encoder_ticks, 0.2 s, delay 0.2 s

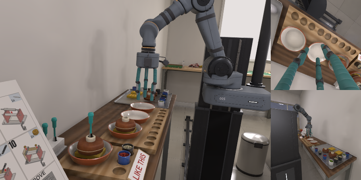R joints 27 51 15 116 -15 58 -77, 267 -373 126, 1 0 -100, 29 96 0, 54. Torso joints 749. Base. Camera 1154 -192 359, -94 -24 -22, -26 96 5
2357,2625,2214,3364,1881,2706,1171,54,749,0,0,2048

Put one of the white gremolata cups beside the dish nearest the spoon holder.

2436,2737,2163,3500,1903,2606,1064,54,749,0,0,2048
